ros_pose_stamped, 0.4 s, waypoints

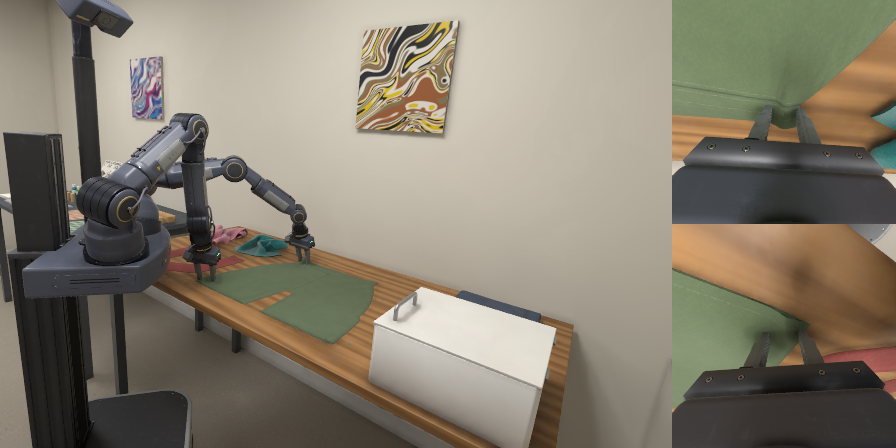R 294 76 16, 11 23 -97, -91 42 0, 41. L 699 227 17, 21 15 -97, -59 80 0, 35. Base. Camera 311 -1266 550, 32 92 -23, 95 -31 8
right_pose: {position: {x: 0.2943, y: 0.0764, z: 0.0163}, orientation: {x: -0.534, y: 0.835, z: 0.071, w: 0.108}}
right_gripper: {position: 0.0414}
left_pose: {position: {x: 0.6991, y: 0.2266, z: 0.0168}, orientation: {x: -0.311, y: 0.942, z: 0.039, w: 0.124}}
left_gripper: {position: 0.0350}
base: {forward: 0.0000, left: 0.0000, turn_left: 0.000}

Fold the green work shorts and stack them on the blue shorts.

right_pose: {position: {x: 0.2974, y: 0.0750, z: 0.0136}, orientation: {x: -0.534, y: 0.835, z: 0.070, w: 0.109}}
right_gripper: {position: 0.0241}
left_pose: {position: {x: 0.6999, y: 0.2255, z: 0.0138}, orientation: {x: -0.311, y: 0.942, z: 0.038, w: 0.124}}
left_gripper: {position: 0.0225}
